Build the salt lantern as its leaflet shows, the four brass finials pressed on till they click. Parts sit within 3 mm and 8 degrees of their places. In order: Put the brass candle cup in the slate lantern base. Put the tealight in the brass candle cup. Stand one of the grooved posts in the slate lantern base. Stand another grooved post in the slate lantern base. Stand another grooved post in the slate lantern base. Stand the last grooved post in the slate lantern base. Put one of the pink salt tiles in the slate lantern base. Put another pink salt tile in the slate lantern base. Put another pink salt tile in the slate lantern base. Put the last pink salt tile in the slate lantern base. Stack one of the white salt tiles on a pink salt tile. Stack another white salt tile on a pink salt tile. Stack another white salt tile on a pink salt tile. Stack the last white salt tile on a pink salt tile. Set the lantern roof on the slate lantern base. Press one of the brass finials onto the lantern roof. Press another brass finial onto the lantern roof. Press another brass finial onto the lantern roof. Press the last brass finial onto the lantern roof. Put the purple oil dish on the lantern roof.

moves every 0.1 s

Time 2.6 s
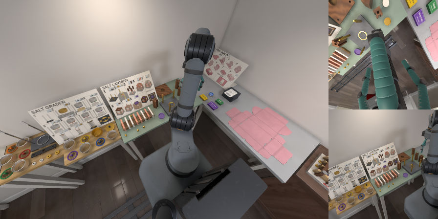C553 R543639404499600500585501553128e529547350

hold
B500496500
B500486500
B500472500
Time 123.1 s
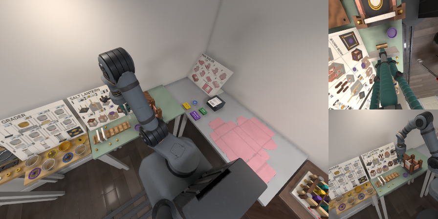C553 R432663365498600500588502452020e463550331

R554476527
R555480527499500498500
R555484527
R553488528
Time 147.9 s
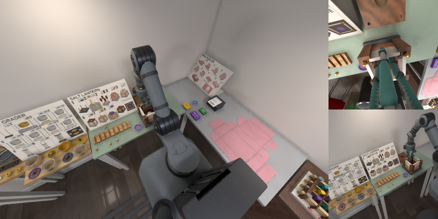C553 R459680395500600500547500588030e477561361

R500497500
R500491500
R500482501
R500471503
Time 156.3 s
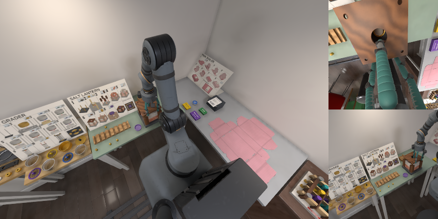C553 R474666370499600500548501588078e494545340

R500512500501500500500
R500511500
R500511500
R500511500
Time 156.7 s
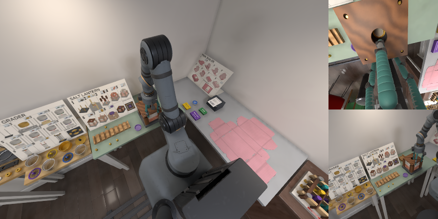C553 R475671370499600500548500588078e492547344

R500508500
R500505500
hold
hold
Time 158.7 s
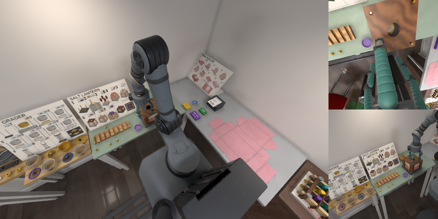C553 R461663361500600501548499587086e489543334

R451514469499500500460
R451518470499500500460
R452522471500500501460
R452525471500500501465
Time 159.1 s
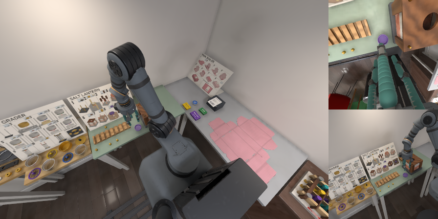C553 R441672348501600500549499587051e470547331

R453526471
R454528471
R456529472
R458530474
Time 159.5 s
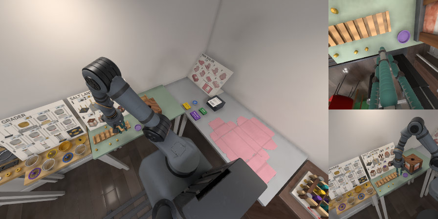C553 R422684336501600500549499587030e449556326

R462529477
R467527481
R475524486
R483520490
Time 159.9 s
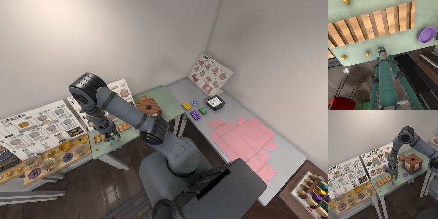C553 R409695328501600500549499587030e434567321

R491515495
R495510498
R499505500
hold
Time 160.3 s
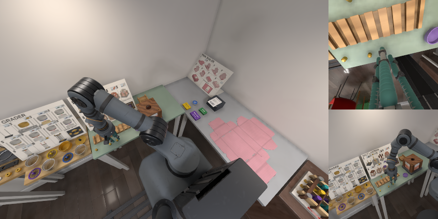C553 R407699327500600500549499587030e431571320

hold
hold
R500500500
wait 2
R501503500
R501506500499500500500
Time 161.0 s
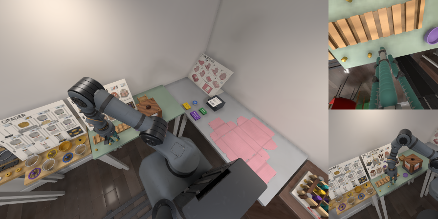C553 R407699327500600500549500587030e431571320

R501510500
R500513501
R500513500
R500511500
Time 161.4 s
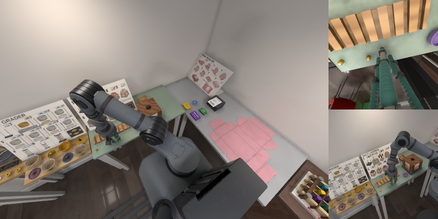C553 R408704327500600499549500587030e429575322

R500507500
R500504500
hold
hold
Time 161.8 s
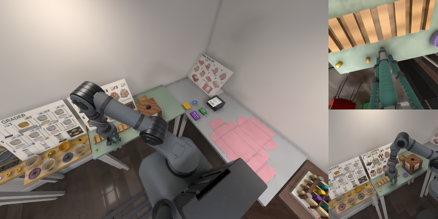C553 R408707327500600500549500587030e428577322

R500500500500500500478
hold
hold
hold
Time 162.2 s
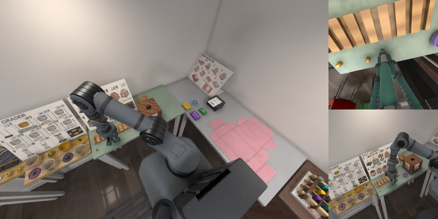C553 R408707327500600500549500587015e428577322

hold
hold
hold
hold
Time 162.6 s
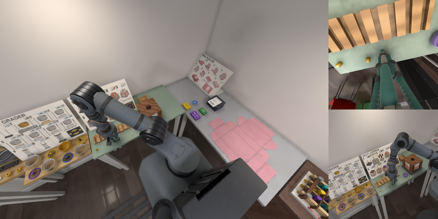C553 R408707327500600500549500587014e428577322

hold
hold
R500494500
R502487501
R509480505
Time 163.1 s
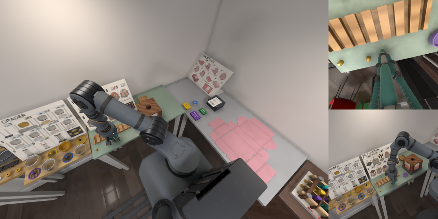C553 R408704327500600500549500587014e429575322

R518475511
R529468519
R538463525
R543461528
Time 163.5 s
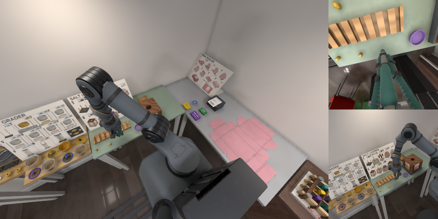C553 R419691335499600500549501587014e442562326

R544461528500500499500
R545461528
R546462529
R546463530
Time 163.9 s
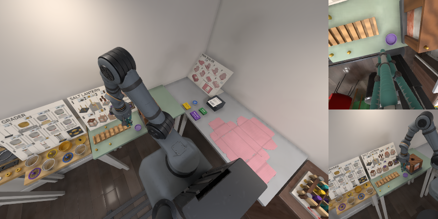C553 R438674347499600500548501587014e465549331

R546465530
R543471528
R538479524
R530489520
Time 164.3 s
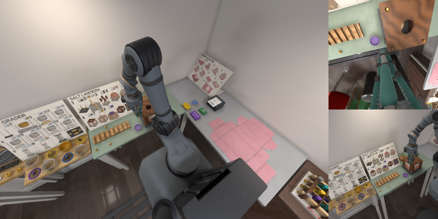C553 R455661358499600499548501587014e485543331

R522499516
R513506509501500499500
R505508503
R500505500
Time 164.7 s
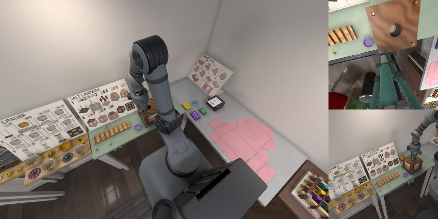C553 R462662363499600500548500587014e488544334

hold
hold
hold
hold
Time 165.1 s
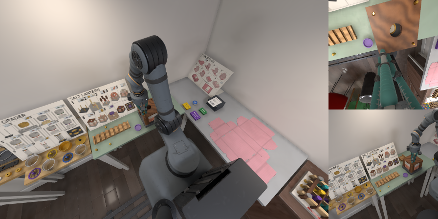C553 R462663363500600500549500587014e487544334

hold
R500504500
R500508501499500500500
R500512500
R500513501499501500500
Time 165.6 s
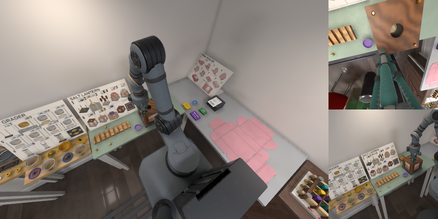C553 R461666363500600499549501587014e486545337

R500512500
R500510500500500500500
R500509499
R500512499
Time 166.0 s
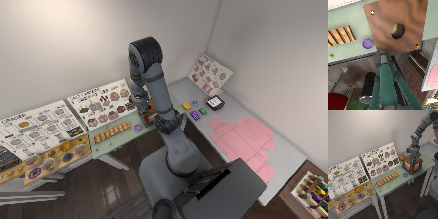C553 R461669364499600499549501587014e483546340

R500514499
R500515499
hold
R499500501
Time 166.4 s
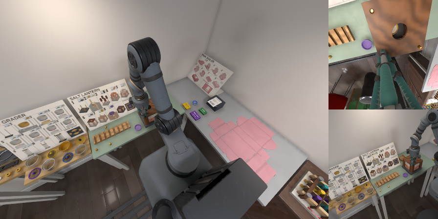C553 R462672363500600499549501587014e482547341

hold
hold
hold
hold
hold
